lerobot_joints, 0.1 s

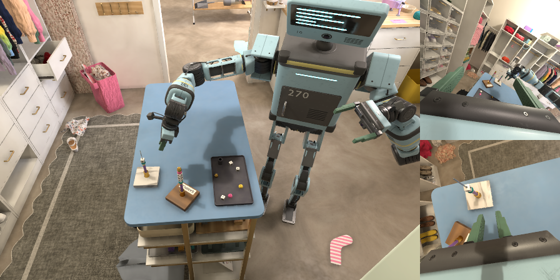R joints 83 66 -64 82 -121 91 78, 519 -571 172, 16 -34 -93, -91 -41 0, 25. L joints 54 33 -11 135 -114 63 25, 444 117 430, 60 -80 -7, -76 -59 27, 110. Torso joints 491. Base. Camera 1242 -80 1046, -67 -24 -71, -34 94 -1
{"right_j1.pos": 83.5, "right_j2.pos": 65.8, "right_j3.pos": -64.2, "right_j4.pos": 82.1, "right_j5.pos": -121.1, "right_j6.pos": 91.2, "right_j7.pos": 78.3, "right_grip.pos": 23, "left_j1.pos": 54.5, "left_j2.pos": 33.3, "left_j3.pos": -11.3, "left_j4.pos": 134.9, "left_j5.pos": -114.0, "left_j6.pos": 62.7, "left_j7.pos": 25.2, "left_grip.pos": 100, "t1.pos": 490.8, "forward.pos": 0.0, "left.pos": 0.0, "turn_left.pos": 0.0}

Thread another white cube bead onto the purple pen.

{"right_j1.pos": 82.5, "right_j2.pos": 69.6, "right_j3.pos": -67.4, "right_j4.pos": 95.4, "right_j5.pos": -118.9, "right_j6.pos": 90.4, "right_j7.pos": 84.1, "right_grip.pos": 23, "left_j1.pos": 55.0, "left_j2.pos": 33.3, "left_j3.pos": -11.3, "left_j4.pos": 135.1, "left_j5.pos": -114.1, "left_j6.pos": 63.0, "left_j7.pos": 25.6, "left_grip.pos": 100, "t1.pos": 489.6, "forward.pos": 0.0, "left.pos": 0.0, "turn_left.pos": 0.0}
